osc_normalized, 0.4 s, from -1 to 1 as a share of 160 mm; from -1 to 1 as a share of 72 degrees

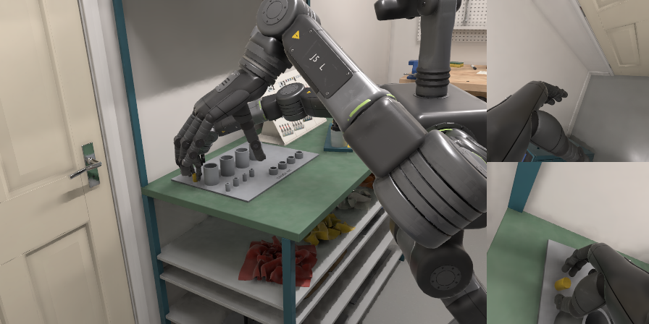R 612 -563 33, 0 0 -100, 57 -82 0, 38, tips 15 20 124, 24 73 125, 6 73 125, -10 40 66, -21 39 60. L 407 290 422, 0 0 -100, -97 -25 0, 96, tips 15 12 123, 21 -106 124, 4 -106 125, -13 -107 122, -28 -104 102. Base. Camera 334 930 668, 6 -93 -37, -100 -5 -5

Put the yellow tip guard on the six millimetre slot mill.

[-0.001, -0.001, -0.022, 0.000, 0.000, 0.000, 0.21, 0.000, 0.000, 0.000, 0.000, 0.000, 0.000, 0.000, 0.000, 0.000, 0.000, 0.000, 0.000, 0.000, 0.000, 0.000, 0.000, 0.000, 0.000, 0.000, 0.000, 0.000, -1.00, 0.000, 0.000, 0.000, 0.000, 0.000, 0.000, 0.000, 0.000, 0.000, 0.000, 0.000, 0.000, 0.000, 0.000, 0.000, 0.000, 0.000, 0.000]
